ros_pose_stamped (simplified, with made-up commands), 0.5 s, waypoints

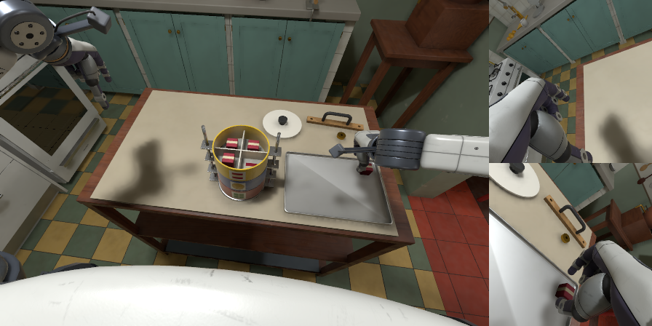R 505 -271 105, 4 -22 -97, 100 0 4, 24, tips 14 20 124, 15 74 125, 7 44 74, -10 40 66, -22 39 60. L 500 388 286, 0 0 -100, -92 -40 0, 59, tips 15 4 124, 15 -97 126, 6 -44 74, -10 -40 66, -22 -39 60. Base. Head 7 56. Camera 120 9 602, 56 7 -83, 13 -99 0
right_pose: {position: {x: 0.5052, y: -0.2714, z: 0.1046}, orientation: {x: 0.703, y: 0.702, z: -0.065, w: 0.092}}
right_gripper: {position: 0.0242}
right_thumb: {thumb_x: 0.0145, thumb_y: 0.0199, thumb_z: 0.1245}
right_index: {index_x: 0.0149, index_y: 0.0744, index_z: 0.1252}
right_middle: {middle_x: 0.0066, middle_y: 0.0439, middle_z: 0.0742}
right_ring: {ring_x: -0.0100, ring_y: 0.0400, ring_z: 0.0660}
right_little: {little_x: -0.0215, little_y: 0.0386, little_z: 0.0596}
left_pose: {position: {x: 0.5000, y: 0.3883, z: 0.2858}, orientation: {x: 0.836, y: -0.548, z: 0.002, w: 0.001}}
left_gripper: {position: 0.0591}
left_thumb: {thumb_x: 0.0149, thumb_y: 0.0037, thumb_z: 0.1243}
left_index: {index_x: 0.0150, index_y: -0.0972, index_z: 0.1256}
left_middle: {middle_x: 0.0061, middle_y: -0.0436, middle_z: 0.0743}
left_ring: {ring_x: -0.0102, ring_y: -0.0399, ring_z: 0.0659}
left_little: {little_x: -0.0215, little_y: -0.0393, little_z: 0.0596}
base: {forward: 0.0000, left: 0.0000, turn_left: 0.000}
head: {pan: 0.126, tilt: 0.977}

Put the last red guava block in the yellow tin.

right_pose: {position: {x: 0.5308, y: -0.3292, z: 0.0763}, orientation: {x: 0.699, y: 0.700, z: -0.089, w: 0.119}}
right_gripper: {position: 0.0247}
right_thumb: {thumb_x: 0.0146, thumb_y: 0.0196, thumb_z: 0.1245}
right_index: {index_x: 0.0149, index_y: 0.0746, index_z: 0.1251}
right_middle: {middle_x: 0.0066, middle_y: 0.0439, middle_z: 0.0743}
right_ring: {ring_x: -0.0101, ring_y: 0.0400, ring_z: 0.0658}
right_little: {little_x: -0.0213, little_y: 0.0387, little_z: 0.0597}
left_pose: {position: {x: 0.5000, y: 0.3883, z: 0.2857}, orientation: {x: 0.836, y: -0.548, z: 0.002, w: 0.001}}
left_gripper: {position: 0.0593}
left_middle: {middle_x: 0.0061, middle_y: -0.0436, middle_z: 0.0744}
left_ring: {ring_x: -0.0103, ring_y: -0.0398, ring_z: 0.0657}
left_little: {little_x: -0.0208, little_y: -0.0395, little_z: 0.0591}
head: {pan: 0.129, tilt: 0.976}
